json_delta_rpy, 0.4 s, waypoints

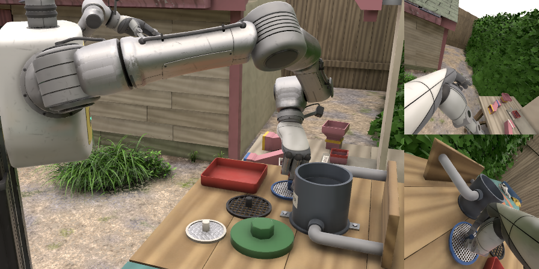R 601 -155 30, -12 2 -99, -23 -97 0, 3, tips 16 36 134, 17 61 135, 7 48 68, -11 46 60. L 403 540 289, 63 -53 -57, -60 -80 8, 104, tips 9 10 133, 25 -112 135, 7 -113 135, -11 -113 131. Base. Camera 95 -1065 535, 27 90 -35, 96 -29 -1

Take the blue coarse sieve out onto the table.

{"right": {"position": {"x": -0.3, "y": 0.1, "z": -2.9}, "rotation": {"roll": 0.1, "pitch": -0.2, "yaw": 0.0}, "grip": 0.00, "thumb": {"thumb_x": 0.0, "thumb_y": 8.0, "thumb_z": -2.0}, "index": {"index_x": 1.0, "index_y": -8.0, "index_z": -2.0}, "middle": {"middle_x": 0.0, "middle_y": 0.0, "middle_z": -0.1}, "ring": {"ring_x": 0.0, "ring_y": -0.3, "ring_z": 0.1}}, "left": {"position": {"x": 0.0, "y": 0.0, "z": -0.1}}, "base": {"forward": 0.1, "left": 0.0, "turn_left": 0.0}}
